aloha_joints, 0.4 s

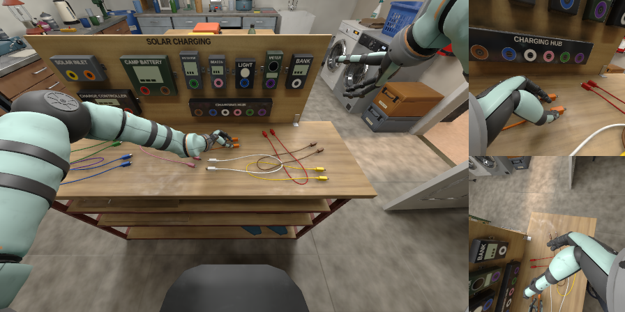R joints 69 69 -18 110 120 -129 -146, 542 -274 329, 71 54 -46, 0 -64 -77, 81, tips 13 -10 103, 18 89 104, 3 90 105. L joints 100 39 -123 87 -21 -26 -144, 608 13 33, 8 -78 -62, -99 -11 0, 10, tips 13 -23 104, 13 -55 105, 5 -37 63. Torso joints 239. Base. Head 0 42. Camera 145 -1 499, 64 0 -77, 0 -100 0
[1.749, 0.683, -2.139, 1.524, -0.360, -0.453, -2.521, 0.12, 0.013, -0.023, 0.104, 0.013, -0.055, 0.105, 0.005, -0.037, 0.063, 1.197, 1.211, -0.319, 1.916, 2.098, -2.251, -2.554, 1.00, 0.013, -0.010, 0.103, 0.018, 0.089, 0.104, 0.003, 0.090, 0.105, 0.239, 0.000, 0.000, 0.000, 0.001, 0.741]

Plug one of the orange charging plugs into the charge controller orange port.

[1.704, 0.619, -2.129, 1.459, -0.365, -0.467, -2.515, 0.13, 0.013, -0.023, 0.104, 0.012, -0.056, 0.105, 0.005, -0.037, 0.063, 1.195, 1.212, -0.317, 1.917, 2.099, -2.251, -2.554, 1.00, 0.013, -0.010, 0.103, 0.018, 0.089, 0.104, 0.003, 0.090, 0.105, 0.239, 0.000, 0.000, 0.000, 0.000, 0.741]
